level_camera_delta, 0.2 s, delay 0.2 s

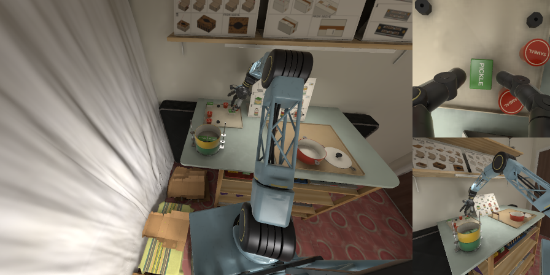R 205 621 876, -35 94 0, 1 0 100, 41, tips 0 -33 176, 30 125 157, 0 31 179, -30 122 159. Base. Camera 696, 0 74 67, 100 0 0

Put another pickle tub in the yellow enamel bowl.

R500528502500503500503t500499500i500501499m500502500r500503497 B500500500
